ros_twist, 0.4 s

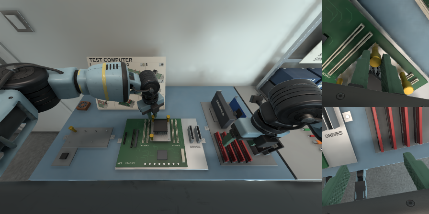R 326 -271 158, 0 0 -100, 1 -100 0, 84. L 497 43 75, 0 -1 -100, 54 -84 1, 17. Base. Head 0 50. Camera 181 0 525, 64 0 -77, 0 -100 0

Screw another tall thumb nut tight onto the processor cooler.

right_twist: {linear: {x: 0.000, y: 0.000, z: 0.000}, angular: {x: 0.00, y: 0.00, z: 0.00}}
right_gripper: {position: 0.084}
left_twist: {linear: {x: 0.000, y: -0.001, z: 0.000}, angular: {x: 0.00, y: 0.00, z: -0.35}}
left_gripper: {position: 0.000}
cmd_vel: {linear: {x: 0.000, y: 0.000}, angular: {z: 0.000}}
head: {pan: 0.00, tilt: 0.00}
